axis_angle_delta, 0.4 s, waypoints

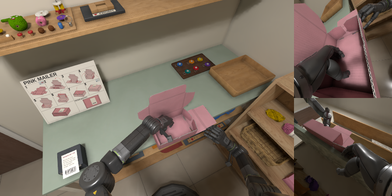R 422 -288 773, 79 54 -30, 16 29 94, 49, tips 15 14 124, 21 79 125, 4 79 126, -12 79 121, -28 82 110. L 491 -45 837, 1 -1 -100, -47 88 -1, 55, tips 16 -13 124, 21 -82 125, 4 -83 125, -12 -85 122, -28 -87 109. Base. Camera 169 130 1640, 58 -13 -80, -28 -96 -4

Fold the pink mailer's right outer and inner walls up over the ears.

right position: 1.5 -0.1 5.0; rotation: -0.53 0.62 0.57 12.7; gripper: 5.0; thumb: 0.0 0.0 0.0; index: 0.0 0.0 0.0; middle: 0.0 0.1 0.0; ring: 0.0 0.0 0.0; little: 0.0 0.0 0.0
left position: 0.0 0.2 -0.5; rotation: 0.77 0.16 -0.61 0.6; gripper: 5.8; thumb: -0.2 0.3 0.0; index: 0.0 -0.1 0.0; middle: 0.0 0.0 0.0; ring: 0.0 0.0 0.0; little: 0.0 0.0 0.0
base: 0.0 0.0 0.0
